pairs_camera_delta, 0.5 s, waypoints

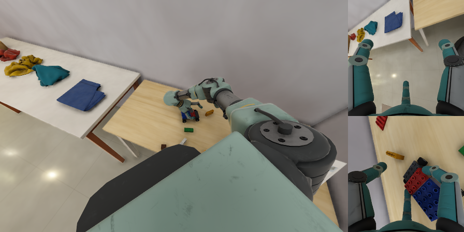R 150 -35 862, 72 31 62, -68 49 55, 81, tips 0 -54 147, 37 27 146, -37 27 146. L -564 185 188, -5 -23 97, 99 10 8, 142, tips 0 82 147, 71 -41 147, -71 -41 147. Base. Head -32 55. Camera 757, 0 -57 -82

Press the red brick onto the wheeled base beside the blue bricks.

R: position x=+1 y=+0 z=+1 grip=-10 thumb thumb_x=+0 thumb_y=-3 thumb_z=+0 index index_x=-9 index_y=+5 index_z=-1 middle middle_x=+11 middle_y=+7 middle_z=-2 | L: position x=+0 y=+0 z=+0 rotation rx=+0.0 ry=-0.1 rz=+0.0 | base forward=+0 left=+0 turn_left=+0.0
